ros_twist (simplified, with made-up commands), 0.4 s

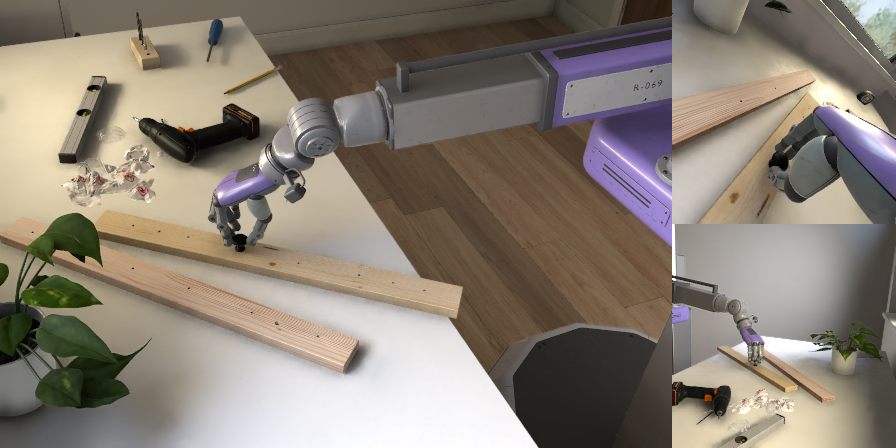R 222 770 45, -1 -1 -100, 49 87 -1, 20, tips 15 31 121, 22 66 123, 4 66 123, -13 59 120, -28 62 108. Camera -674 1044 842, 69 -34 -63, -41 -91 5

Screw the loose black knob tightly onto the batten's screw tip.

twist: {linear: {x: 0.004, y: 0.004, z: 0.000}, angular: {x: 0.01, y: -0.02, z: -2.04}}
gripper: {position: 0.005}
thumb: {thumb_x: 0.000, thumb_y: 0.000, thumb_z: 0.000}
index: {index_x: 0.000, index_y: 0.000, index_z: 0.000}
middle: {middle_x: 0.000, middle_y: 0.000, middle_z: 0.000}
ring: {ring_x: 0.000, ring_y: 0.000, ring_z: 0.000}
little: {little_x: 0.000, little_y: 0.000, little_z: 0.000}
